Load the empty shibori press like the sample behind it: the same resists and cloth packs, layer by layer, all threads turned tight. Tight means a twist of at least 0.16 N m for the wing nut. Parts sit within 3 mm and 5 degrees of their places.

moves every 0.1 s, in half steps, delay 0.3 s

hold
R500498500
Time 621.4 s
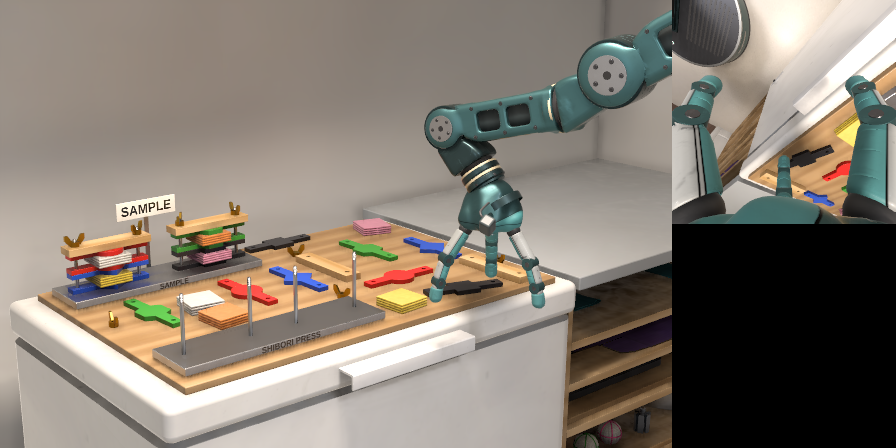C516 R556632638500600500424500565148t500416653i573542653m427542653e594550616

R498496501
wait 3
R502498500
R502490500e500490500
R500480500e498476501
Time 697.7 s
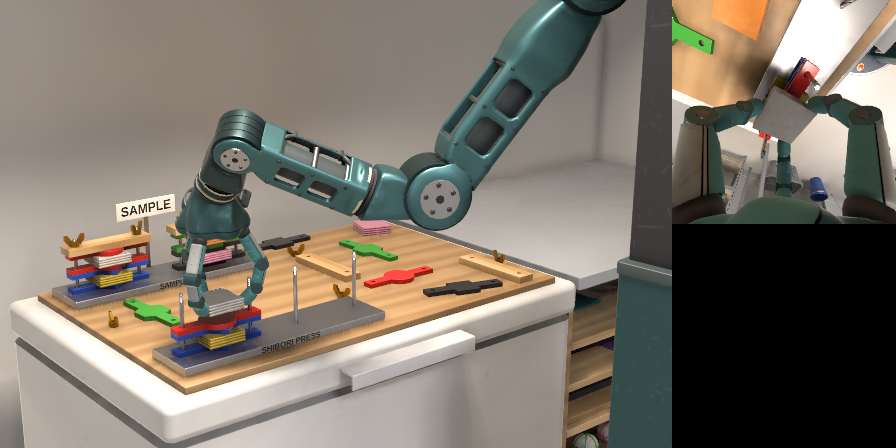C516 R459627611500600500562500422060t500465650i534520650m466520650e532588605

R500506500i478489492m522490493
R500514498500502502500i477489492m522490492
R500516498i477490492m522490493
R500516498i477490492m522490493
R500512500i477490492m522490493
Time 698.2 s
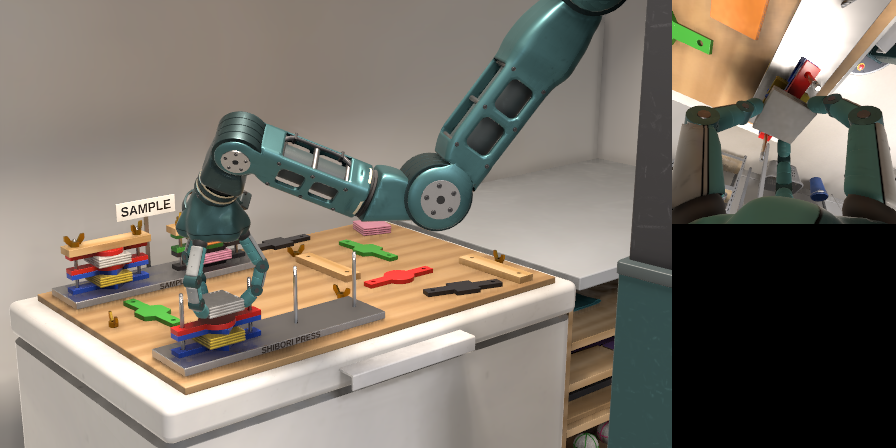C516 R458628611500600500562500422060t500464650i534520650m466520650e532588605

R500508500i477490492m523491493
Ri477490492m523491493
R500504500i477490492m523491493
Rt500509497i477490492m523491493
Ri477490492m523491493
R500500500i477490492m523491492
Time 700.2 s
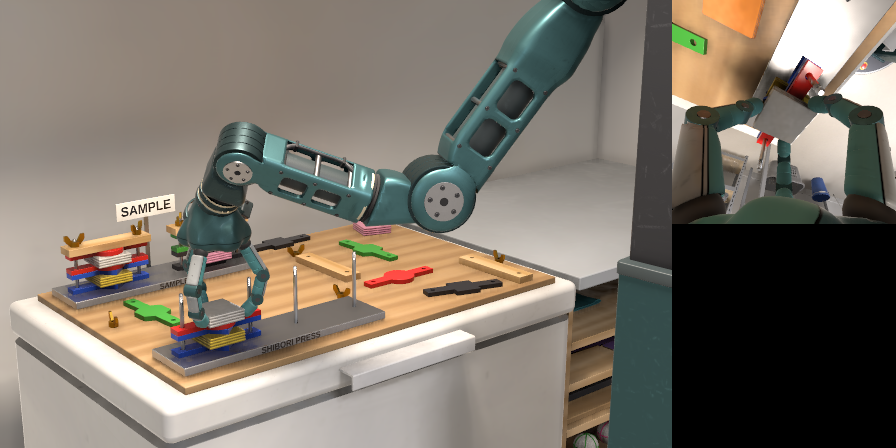C516 R458630610499600500562501421063t500463651i536521651m464521651e533588605

Rt500492500i506503500m494503500
Rt500491500
Rt500492500i505503500m495503500
Rt500495500
Rt500497500
hold
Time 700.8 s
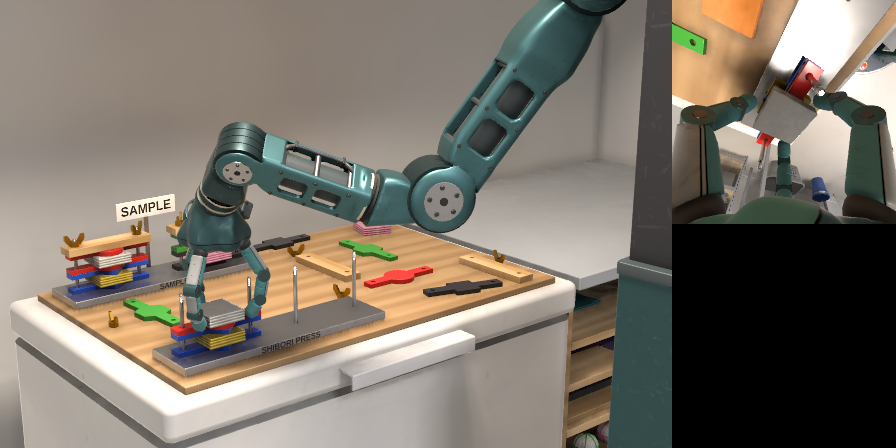C516 R459630610499600500562501421079t500453652i542524652m458524652e533588605

Rt500499500
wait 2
R500502500
R500500500
R500496500
R500486500
R500474500
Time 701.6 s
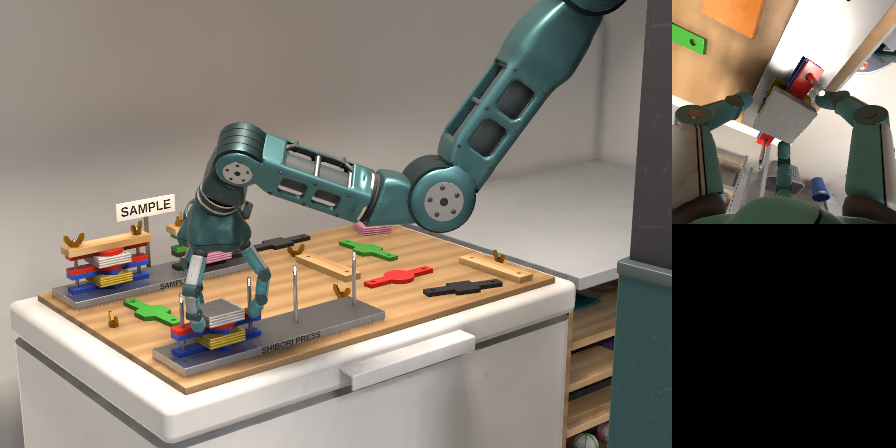C516 R458630610499600500562501421083t500450652i543525652m457525653e533588605

R500468500
R500466500
R502474500
R500486500
hold
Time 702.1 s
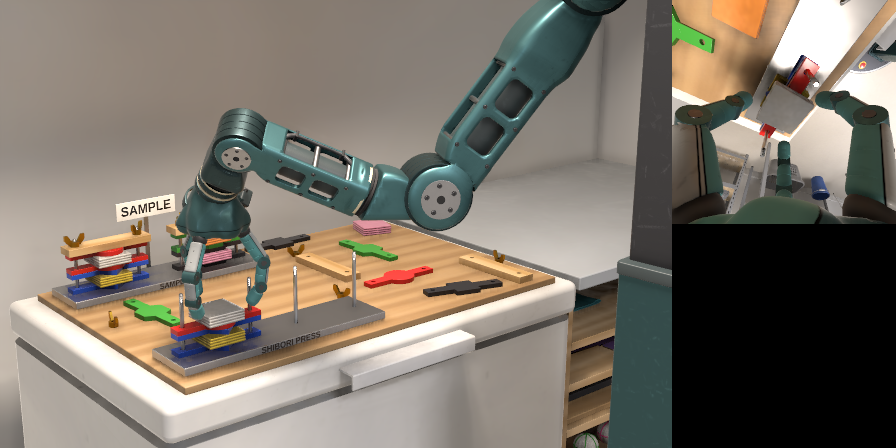C516 R458625610499600500562501421083t500450652i543525652m457525653e532588605

hold
R501498502t500501500i499500500m501500500
R505484505500502500500t500506499i495497499m505497499
R511470513500506500500t500511493i490494492m510494492
R527458533500514500500t500508495i494497496m506497496
R546458556500520500500t500507499i492495499m508495499
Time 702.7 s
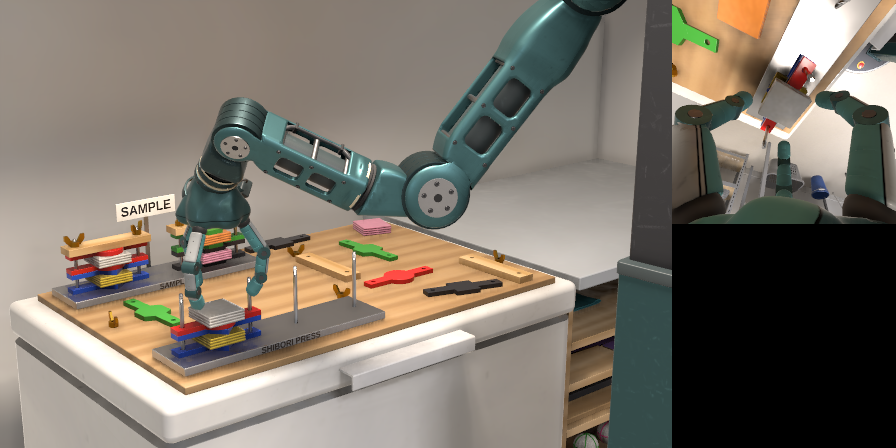C516 R458622610499600500562501421083t500450652i543525652m457525653e531587605

R565474579500528500500t500502498i498499497m501499497
R578492595500536498500t500503498i496498498m504498498
R580500603500538498500t500508496i491495496m509495496
R577500607500540498500t500513494i485491494m516491494
R572500612500540498500t500499499i502501500m498501500
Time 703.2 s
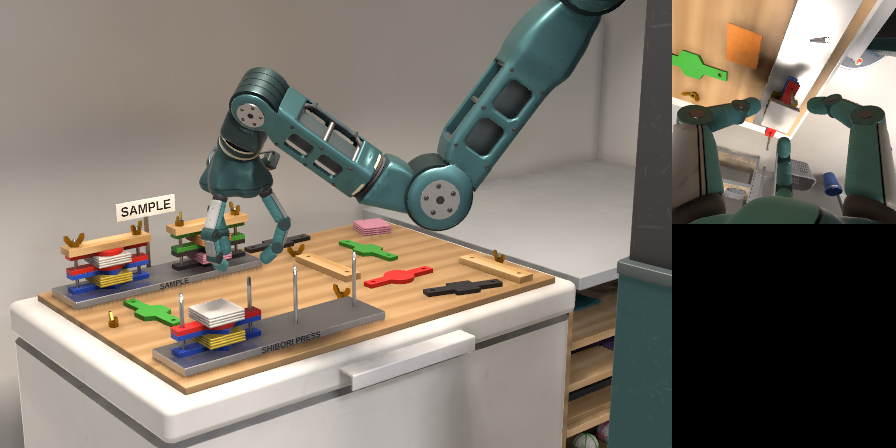C516 R468614621498600500550501413059t500462648i533519648m467519648e534589609

R570500613500540498500t500498500i501501499m499501499
R574502614500538498500t500492501i508505498m492505498
R580500614500538500500i506503499m494503499
R587502609500540500500
R594506607502540499500t500499499
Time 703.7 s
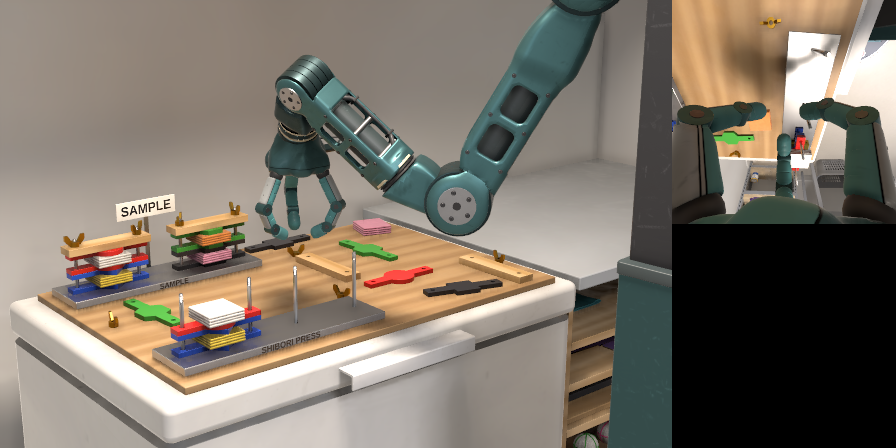C516 R488613650499600500516500401047t500467644i527515644m473515644e543594621

R598522599502538499500
R598542589500536498500
R585570574500532498500
R565588555502526499500
R539590534502516499500
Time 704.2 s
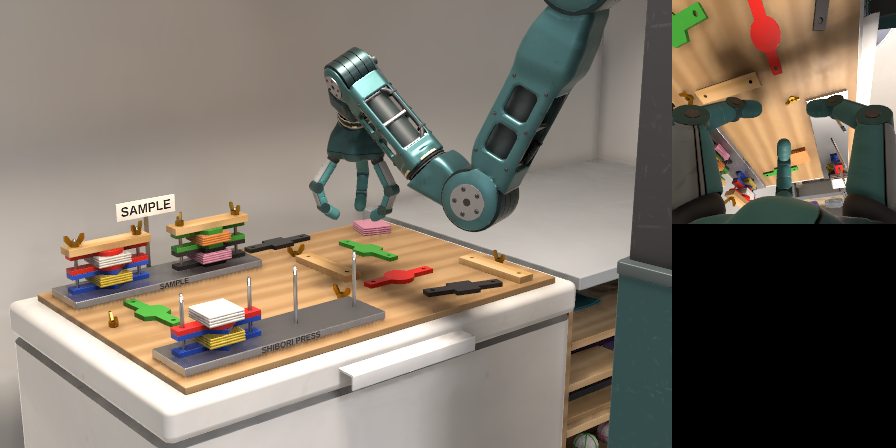C516 R513617680499600500477499403057t500463643i532519643m468519643e555597632

R517578516502508499500
R505554505
R500528500
R498510500
hold
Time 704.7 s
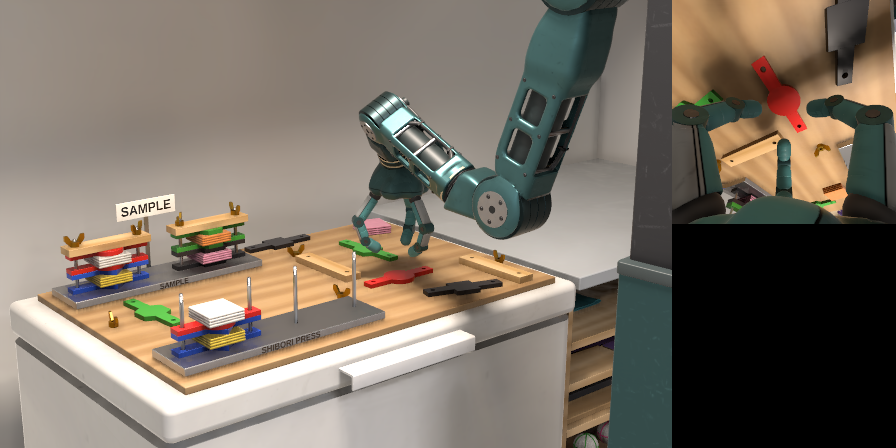C516 R526637691500600500461500408058t500463643i532519643m468519643e563599630

R500500500
hold
hold
R500490500e500490500
R500474500e500474500
R500458500e500460500
